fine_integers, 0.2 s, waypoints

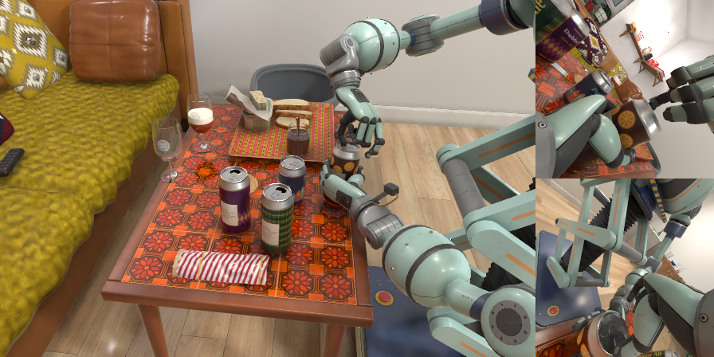R 395 -137 157, 13 26 -96, -65 75 12, 38, tips 14 10 113, 15 83 115, 6 44 74, -10 40 66. L 408 -184 88, -15 -99 0, -99 15 0, 33, tips 14 -21 123, 21 -74 125, 4 -64 124, -13 -72 121. Camera 508 632 641, 8 -80 -60, -99 -11 1
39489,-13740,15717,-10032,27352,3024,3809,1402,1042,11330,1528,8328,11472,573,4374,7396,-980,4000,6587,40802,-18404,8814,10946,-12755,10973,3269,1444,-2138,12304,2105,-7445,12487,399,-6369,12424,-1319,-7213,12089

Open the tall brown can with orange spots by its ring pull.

39204,-13465,15660,-10189,27449,4077,3629,1625,1255,11324,1532,8323,11477,571,4370,7401,-967,3983,6656,40910,-18520,8821,10972,-12728,10906,1769,1565,-3492,12081,2067,-6939,12385,409,-5950,12275,-1314,-7113,12087
